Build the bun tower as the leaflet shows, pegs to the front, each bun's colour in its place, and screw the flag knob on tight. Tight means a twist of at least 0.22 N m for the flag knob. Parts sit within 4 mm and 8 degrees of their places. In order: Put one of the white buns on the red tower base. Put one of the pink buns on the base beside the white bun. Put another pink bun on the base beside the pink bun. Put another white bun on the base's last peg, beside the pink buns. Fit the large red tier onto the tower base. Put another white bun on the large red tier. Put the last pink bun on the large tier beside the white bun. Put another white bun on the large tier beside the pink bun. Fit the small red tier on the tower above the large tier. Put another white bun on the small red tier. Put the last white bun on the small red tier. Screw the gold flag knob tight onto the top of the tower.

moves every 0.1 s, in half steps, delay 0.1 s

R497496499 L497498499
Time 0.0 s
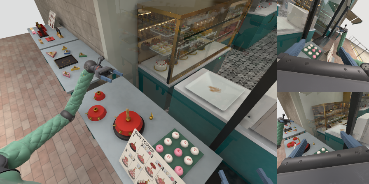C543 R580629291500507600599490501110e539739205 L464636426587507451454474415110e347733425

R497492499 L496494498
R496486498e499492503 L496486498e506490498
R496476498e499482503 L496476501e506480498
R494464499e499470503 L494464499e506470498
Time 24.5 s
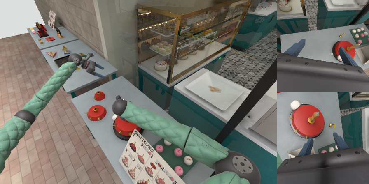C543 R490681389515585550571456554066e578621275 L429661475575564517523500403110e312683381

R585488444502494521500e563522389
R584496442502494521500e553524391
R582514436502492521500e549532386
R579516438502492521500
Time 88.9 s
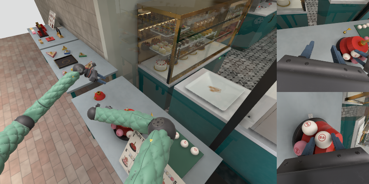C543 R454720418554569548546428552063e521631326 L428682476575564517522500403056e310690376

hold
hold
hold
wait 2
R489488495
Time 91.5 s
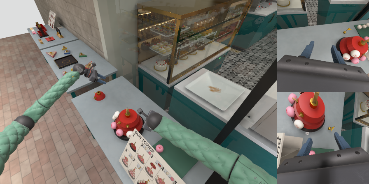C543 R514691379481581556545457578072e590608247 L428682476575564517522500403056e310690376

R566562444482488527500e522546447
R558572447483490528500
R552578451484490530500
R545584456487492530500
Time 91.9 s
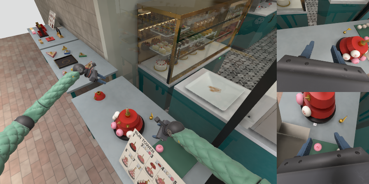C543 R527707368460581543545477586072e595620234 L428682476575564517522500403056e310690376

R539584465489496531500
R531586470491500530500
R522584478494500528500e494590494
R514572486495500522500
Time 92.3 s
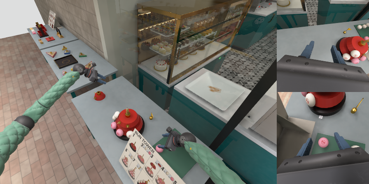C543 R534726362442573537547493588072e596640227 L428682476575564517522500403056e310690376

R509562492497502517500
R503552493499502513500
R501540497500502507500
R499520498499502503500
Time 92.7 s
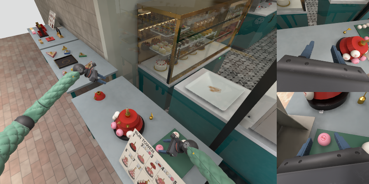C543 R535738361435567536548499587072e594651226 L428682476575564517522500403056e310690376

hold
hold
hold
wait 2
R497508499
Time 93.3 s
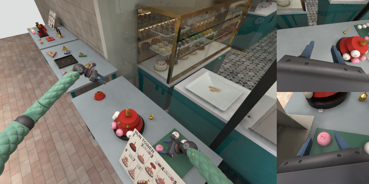C543 R535739361435567536549500587072e594651227 L428682476575564517522500403056e310690376

R492518503
R489526502
R488528503
R489528502e489522527
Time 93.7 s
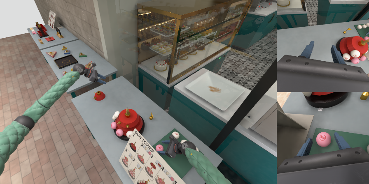C543 R534742362435567536549500587072e593654228 L428682476575564517522500403056e310690376

R494520502e490516525
R496510501500498500500
hold
R501498497
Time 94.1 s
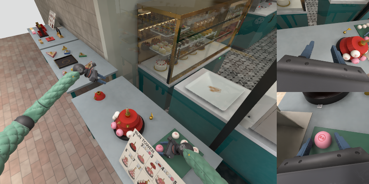C543 R532748363435567536548500588072e592656231 L428682476575564517522500403056e310690376

R501498497500500500460
R501498497500500500460
R501498497502500499460
R501498497502500499460
R501496497500500500490
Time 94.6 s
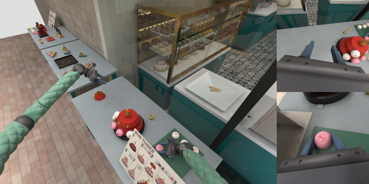C543 R532748363435567536548500588054e592656231 L428682476575564517522500403056e310690376

R501496497500500500490
R501498497500500500490
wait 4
R499476498
R497452502502500499500
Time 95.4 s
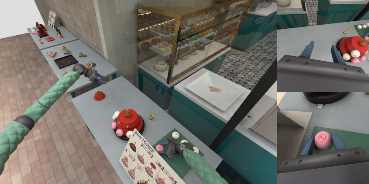C543 R532746363435567536548500588054e593655231 L428682476575564517522500403056e310690376

R493434504504498495500
R488422508503496491500
R482410512504494488500e503446527
R476404518506492484500e502434535
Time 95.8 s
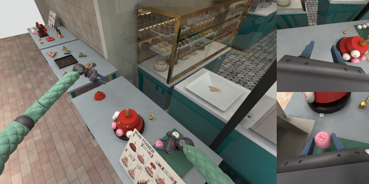C543 R530733365438569536546495589054e594648230 L428682476575564517522500403056e310690376

R469402523507490481500e497432543
R464402526507490478500
R456402531511490476500
R452410532511490476500
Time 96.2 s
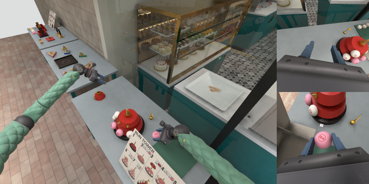C543 R521709372448577536537482591054e594628238 L428682476575564517522500403056e310689375

R445412536511490473500e478424568
R441422537511490473500e473422571
R429428537514490474500
R423440536516492473500
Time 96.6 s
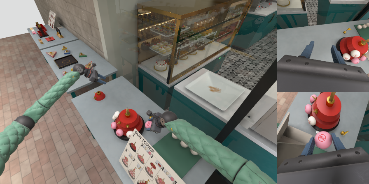C543 R508692381461583540525468591054e589610252 L428682476575564517522500403056e310689376

R414460530516492473500
R411474528516490473500e445448591
R407494523516490473500
R406512517517492475500
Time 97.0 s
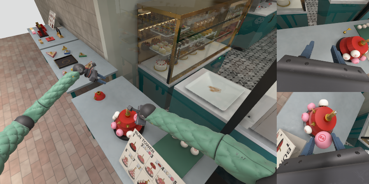C543 R489687388475584548510453588054e578597269 L428682476575564517522500403056e310689376

R406530510518492476500
R411542506519492478500
R416554503519492478500
R423558503517494479500e446550579
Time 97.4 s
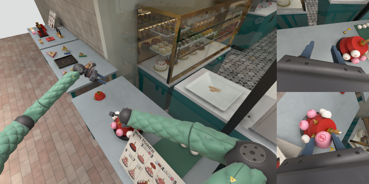C543 R468697390487581558496442581054e567602287 L428682476575564517522500403056e310689376

R435556503515494483500
R439558502513494484500
R455550504510496486500
R464546504508496490500
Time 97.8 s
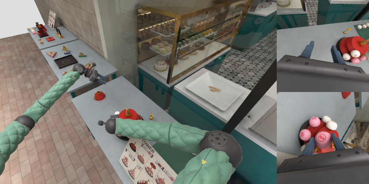C543 R455709392494576564485435575054e558613299 L428682476575564517522500403056e310690376

R476536507507498493500e465538535
R486526507506498494500
R492514503
hold
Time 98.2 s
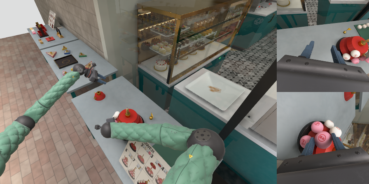C543 R451716394496574567481434572054e553618304 L428682476575564517522500403056e310690376

hold
hold
R508502502
R515508509
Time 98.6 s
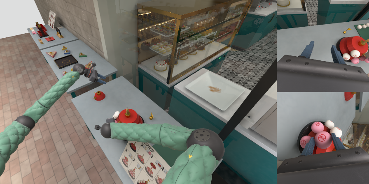C543 R452717394496574567481434572054e554619304 L428682476575564517522500403056e310690376

R520510513
R523510513
R519508511
R514506507
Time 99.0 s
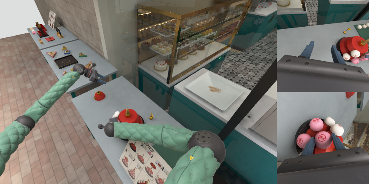C543 R456720397496574567481434572054e555620303 L428682476575564517522500403056e310690376

R509500503
R503498501
hold
R502498499
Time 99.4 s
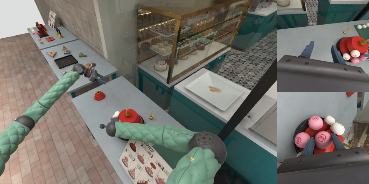C543 R457720398496574567481434572054e555621302 L428682476575564517522500403056e310690376

R502498499500500500510 L501496497
R502498499500500500507
hold
hold
R499496496
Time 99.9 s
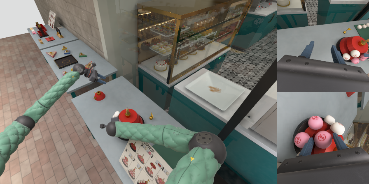C543 R458720398496574567481434572061e555621302 L428682476575564517522500403056e310690376

hold
hold
hold
R495488489
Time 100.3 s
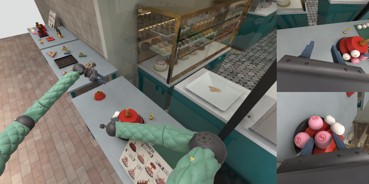C543 R457720398496574567481434572061e556621302 L428682476575564517522500403056e310690376

R490476478500502500500e493488504
R494464473498504501500e498476501
R501454476498504504500e503472493
R516442480496510505500
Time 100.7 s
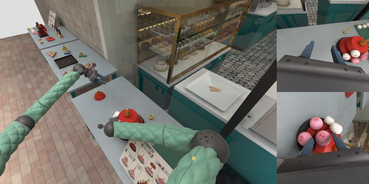C543 R456713394496575567483434573061e556615301 L428681476575564517522500403056e310690376

R531440482493514507500
R552426495492518513500
R567430496487522516500e531458460
R582436501486524519500e536458452
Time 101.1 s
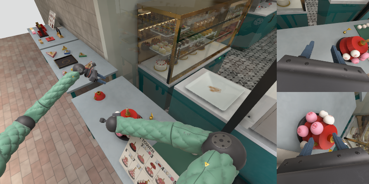C543 R467699392499579561499439579061e563606292 L428682476575564517522500403056e310691376

R588446502487524520503
R597458498487524520500
R599468494487522520505e544498440
R602480490488520522500e546508436
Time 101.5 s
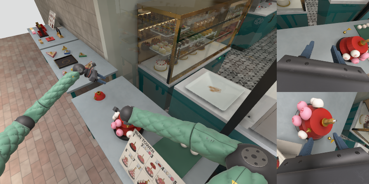C543 R487690392496584554523449583066e574601277 L428682476575564517522500403056e310690376

R604492487491518523500e543520438
R605504481492516524500e544530435
R602514476494516523504e540538437
R599522473495516522500e537542437
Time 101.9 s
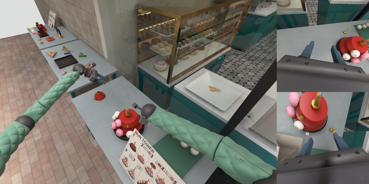C543 R510691389487586549542460581070e584605260 L428682476575564517522500403056e310690376

R599528468495514522500
R596532468495512522500
R596536468495512522500
R592538465495512522500
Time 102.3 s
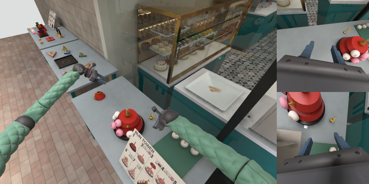C543 R531698382478585548556471578070e592615244 L428682476575564517522500403056e310691376

R593540463497512521500e520552444
R593540463499512520500e516550448
R591540464499512520500e512554453 Le517500508
R590544462499510520500e509558456
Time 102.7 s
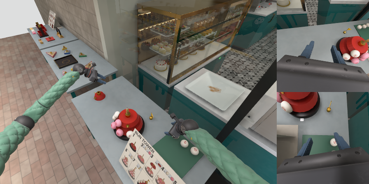C543 R551707375469581549567482572070e596624229 L428681476575564517522500403056e310689376

R589546460500510519500e507562460
R587540461502512518500e505554456
R588546459502512518500e502556460
R584544461504512517500
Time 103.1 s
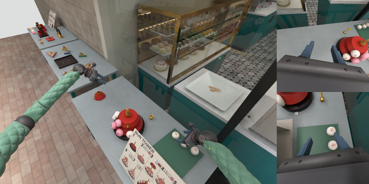C543 R571717367462576552574492567070e598635216 L428682476575564517522500403056e310690376

R582548460504512514500
R577550464504512514500
R568550469505510511500
R556546475504508509500
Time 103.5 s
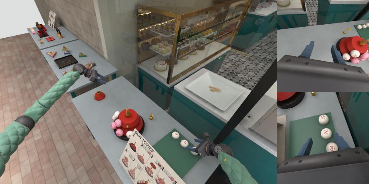C543 R588729359459570558580498560070e597646208 L428682476575564517522500403056e310690376

R544542480504508507500
R532536486503506505500
R522528490502504503500
R511516495e496514519
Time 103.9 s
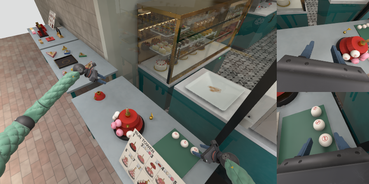C543 R596738356458567561583500556070e596652206 L429682476575564517522500403056e310690376

hold
R497496499
hold
hold
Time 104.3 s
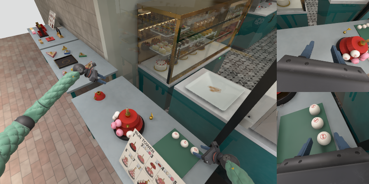C543 R596739356458567562583500556070e596652206 L429682476575564517522500403056e310690376

hold
hold
R497496499
hold
R497496499
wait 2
R497508502
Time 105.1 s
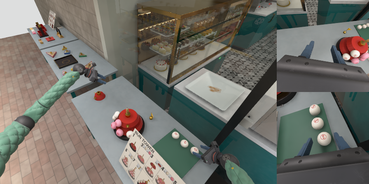C543 R596738356458567562583500556070e596652206 L428682476575564517522500403056e310690376

R494518506
R492526510
R494530509
R493528507
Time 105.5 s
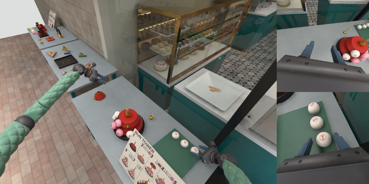C543 R595744358458567561583500556070e596655209 L428682476575564517522500403056e310690376

R493520507
R495510503
hold
hold
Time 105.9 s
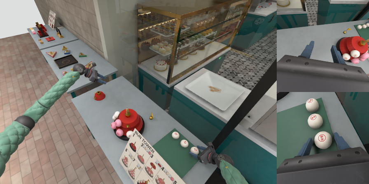C543 R594748359458567562583500556070e595657211 L429682476575564517522500403056e310690376

R501496497499500498460
R499496498500500500460
R499496498500500500460
hold
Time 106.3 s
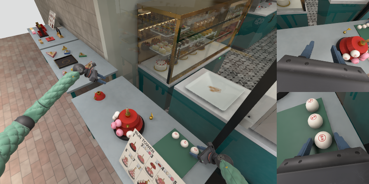C543 R594748359458567561583500556054e595657211 L428682476575564517522500403056e310690376

R499496498500500500460
R499496498500502500490
R499498498500500500490
R499496498500500500490
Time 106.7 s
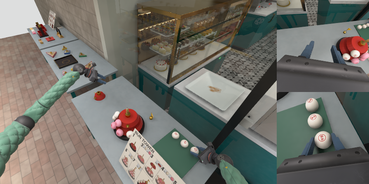C543 R594748359458567561583500556053e595657211 L428682476575564517522500403056e310690376

hold
hold
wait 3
R499482498
R499466498
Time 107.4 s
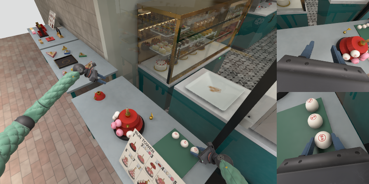C543 R594747359459567561583500556053e595657211 L429682476575564517522500403056e310690376

R497458499502498499500
R494462499
R496478498500498500500
R499490498
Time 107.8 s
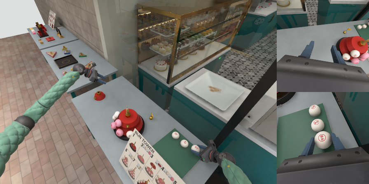C543 R594740359458567561582500557053e596653209 L428682476575564517522500403056e310690376

hold
hold
R490478499499492496500
R478460500501484490500e503480522
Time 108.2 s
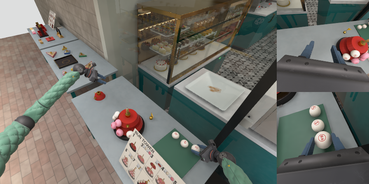C543 R593738359457568560581499559053e596653209 L429682476575564517522500403056e310690376

R471450500499478488500
R467448500499474488500
R462446501500468486500
R460448500502466484500
